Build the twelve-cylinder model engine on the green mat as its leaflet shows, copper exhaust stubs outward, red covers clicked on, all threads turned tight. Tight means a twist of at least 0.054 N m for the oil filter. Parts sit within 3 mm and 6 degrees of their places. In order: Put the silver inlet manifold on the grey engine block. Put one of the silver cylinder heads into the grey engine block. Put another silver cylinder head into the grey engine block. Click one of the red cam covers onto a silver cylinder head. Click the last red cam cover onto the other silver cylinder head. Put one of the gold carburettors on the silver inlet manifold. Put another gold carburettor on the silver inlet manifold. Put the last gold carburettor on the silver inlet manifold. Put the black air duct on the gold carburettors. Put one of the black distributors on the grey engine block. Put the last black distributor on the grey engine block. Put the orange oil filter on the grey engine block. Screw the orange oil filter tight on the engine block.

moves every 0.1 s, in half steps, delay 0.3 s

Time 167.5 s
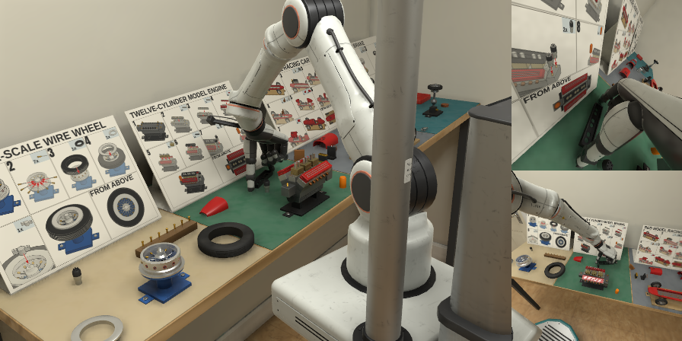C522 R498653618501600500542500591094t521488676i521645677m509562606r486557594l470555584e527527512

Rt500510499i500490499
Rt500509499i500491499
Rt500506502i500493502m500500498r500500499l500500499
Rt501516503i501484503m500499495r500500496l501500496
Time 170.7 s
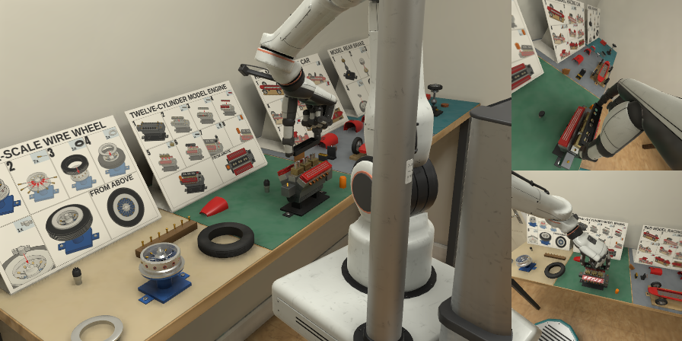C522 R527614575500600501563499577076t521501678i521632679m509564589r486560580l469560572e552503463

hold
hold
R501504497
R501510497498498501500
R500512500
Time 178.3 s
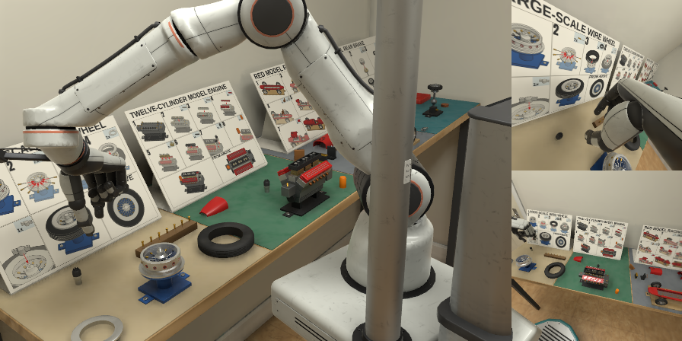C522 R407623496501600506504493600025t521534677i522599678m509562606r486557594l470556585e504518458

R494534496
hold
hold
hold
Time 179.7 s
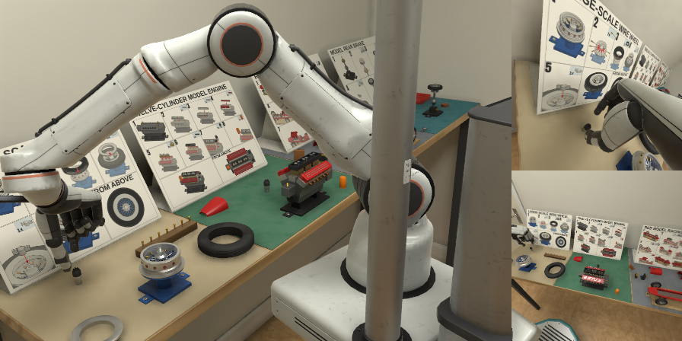C522 R396638490500600507496493600025t521534677i522599678m509562606r486557594l470556585e494527455

R506530504t500501500i500499500
R504530500t500506499i500493499m500500498r500500498l500500499
R504526500t499501500i499498500m500501500r500499500l500499500
R502518499t500505499i500495499m500500499r500500499l500500499
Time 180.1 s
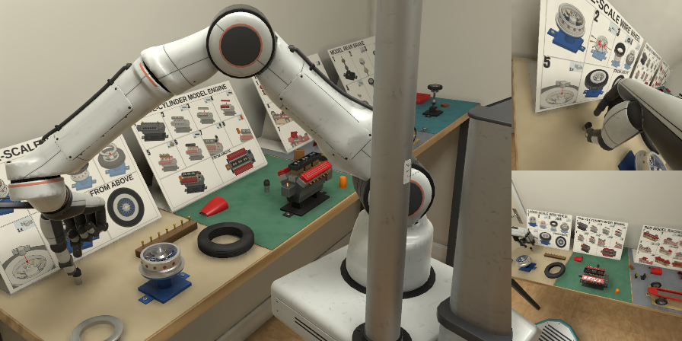C522 R397642490499600507496493600018t522539677i522595678m509561606r486557594l470556585e493527455

R502512499t501513497i502488497m500500496r500501496l500501497
R502504499t500499500i500501500m500500501r500500501l500500501
Rr500500502
Rt499491502i498507502l501500502
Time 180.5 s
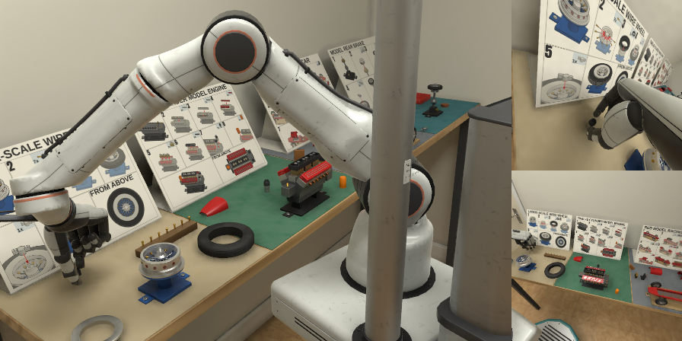C522 R398648490499600507496493600014t521542676i522592678m509562605r486557594l470555584e491530455

Rt500497501i499502501
Rt500502500i499499500
Rt500507500i500494500
Rt500506500
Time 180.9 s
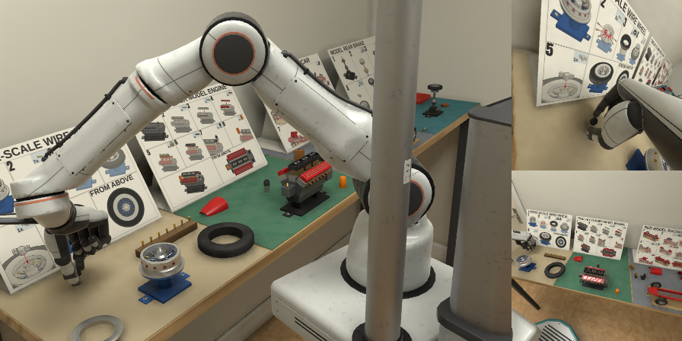C522 R397649490499600507496493600015t521541677i522593678m509562606r486557594l470555585e491530455

R503498501t500504500i501494500
Rt500504500i501494500
Rt500504500i501494500
Rt500499500i500497500
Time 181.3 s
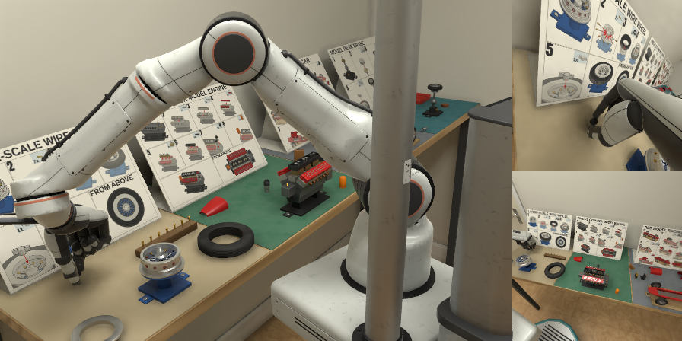C522 R397649490499600507496493600007t521546677i522587678m509562606r486557594l470556585e491530455

Rt501506498i501493498m500500498r500500498l500500499
Rt501514496i502487495m500499495r500500496l500500496
Rt502520493i503482493r500500496l501500496
Rt502519494i503484494m500500495r500500496l501501496
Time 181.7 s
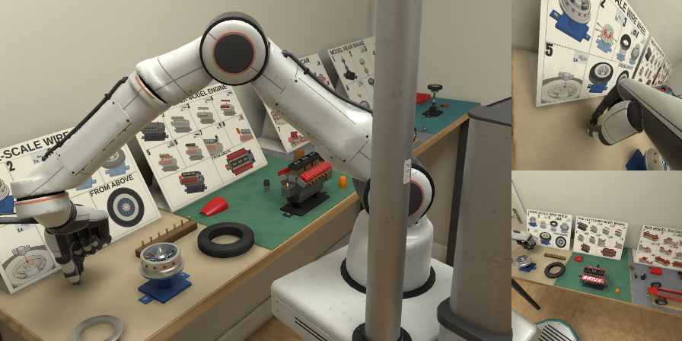C522 R398649490499600507496493600005t521547677i522584679m509562606r486557594l470556585e491530455

Rt502520494i503483494m500500495r500500496l501501496
Rt502519494r500500496
Rm500500496r500501496l500501497
Rm500500496r500501496l500501497
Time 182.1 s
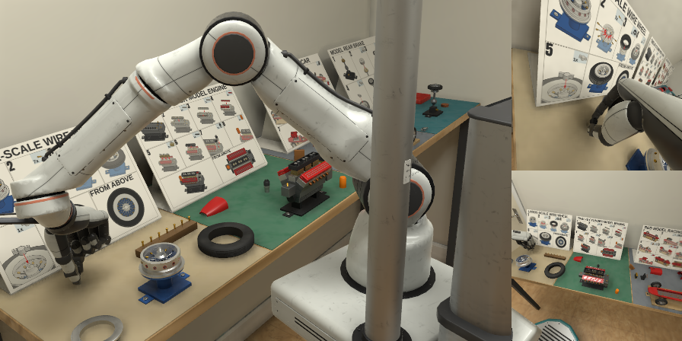C522 R398649490499600507496493600002t521549676i523582678m509562599r486557589l470556580e491530455

R503492501
R505470502500498500500m500500496r499501496l500501497
R512446508500494500500
R532428521498490501500m500501497r499502497l500501498
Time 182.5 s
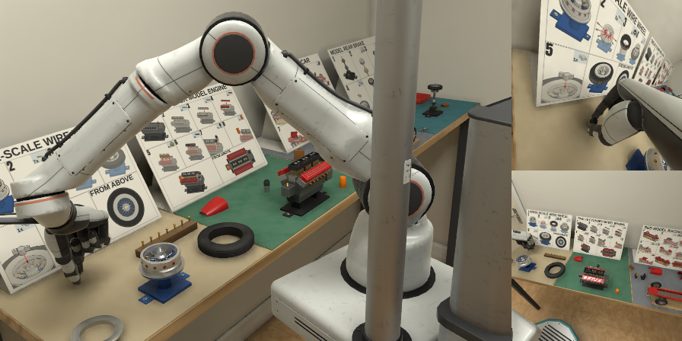C522 R398649490499600507496493600002t521549676i523582678m509562595r486558584l470558576e491530455

R552424536498488501500
R566428547500488500500m500502498r500502499
R573440553500488500500
R576448555500488500500
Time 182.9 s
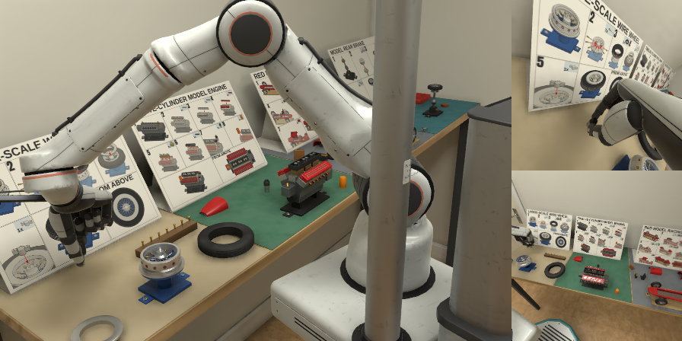C522 R400639493499600507492493599002t521549676i523582678m510562591r486559580l469559573e498523457

R579452556501488497500
R581454557501488497500
R582458559502488499500
R583460561500488500500
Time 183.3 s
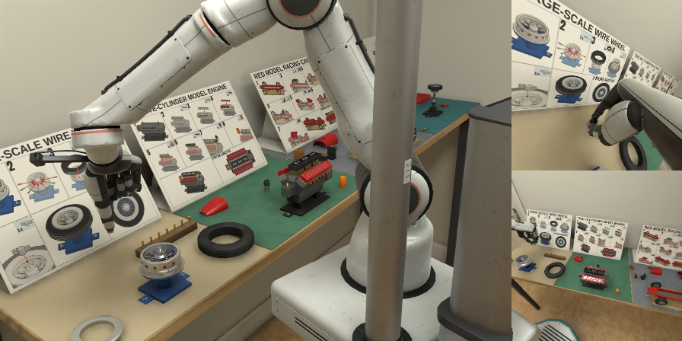C522 R417624505497600506481494598003t521549676i523582678m510564589r486561580l469559572e517511461

R583462561500488500500
R584466563502488499500
R585468560501488497500
R586470562501488497500
